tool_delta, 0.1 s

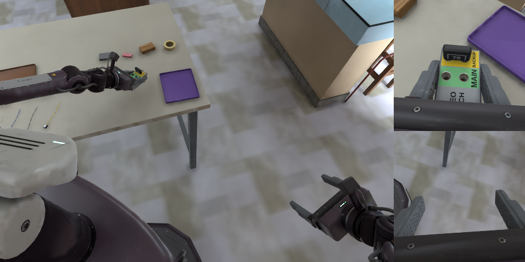R 280 584 175, -23 76 61, 79 -23 57, 92. L -238 786 723, 50 59 64, 79 0 -62, 50. Camera 859, 1 86 51, 100 -1 0

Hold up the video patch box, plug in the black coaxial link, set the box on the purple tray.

R537493533503502498460 L530505478493500505490
